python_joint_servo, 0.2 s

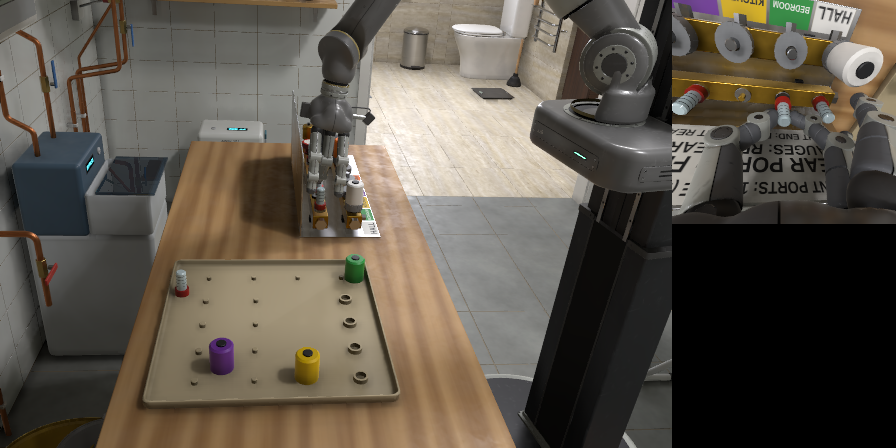R joints 45 42 10 106 -6 31 -131, 529 -303 113, 16 5 -99, 10 99 7, 11, tips 0 -18 175, 30 95 176, 0 16 177, -30 95 176. Torso joints 891. Base. Camera 891 944 677, -28 -84 -47, -96 28 6
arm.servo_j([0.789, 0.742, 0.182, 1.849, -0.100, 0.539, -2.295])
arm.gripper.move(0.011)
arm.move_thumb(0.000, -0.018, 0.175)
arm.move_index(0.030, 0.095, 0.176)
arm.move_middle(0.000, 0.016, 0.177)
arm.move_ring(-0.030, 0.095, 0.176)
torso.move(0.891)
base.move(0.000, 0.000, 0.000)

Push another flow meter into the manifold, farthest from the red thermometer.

arm.servo_j([0.788, 0.749, 0.183, 1.851, -0.098, 0.527, -2.291])
arm.gripper.move(0.000)
arm.move_thumb(0.000, 0.006, 0.164)
arm.move_index(0.030, 0.094, 0.177)
arm.move_middle(0.000, -0.020, 0.157)
